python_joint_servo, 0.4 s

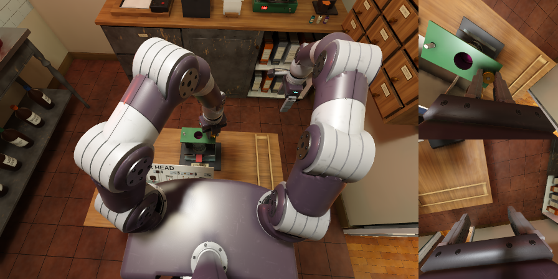R joints 12 32 28 69 0 50 78, 523 -284 312, 0 0 -100, 100 0 0, 83. L joints -30 21 36 97 0 26 -129, 377 8 258, 0 -1 -100, 37 -93 1, 26. Torso joints 838. Base. Head 3 63. Camera 7 2 934, 45 2 -89, 5 -100 0
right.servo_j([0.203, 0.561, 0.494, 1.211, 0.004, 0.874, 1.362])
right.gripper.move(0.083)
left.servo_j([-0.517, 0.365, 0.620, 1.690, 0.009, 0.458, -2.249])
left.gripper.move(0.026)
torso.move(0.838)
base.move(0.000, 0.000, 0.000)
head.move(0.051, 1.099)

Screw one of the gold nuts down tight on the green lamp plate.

right.servo_j([0.203, 0.560, 0.494, 1.212, 0.004, 0.873, 1.362])
left.servo_j([-0.518, 0.364, 0.621, 1.692, 0.008, 0.459, -2.300])
left.gripper.move(0.000)
head.move(0.050, 1.097)
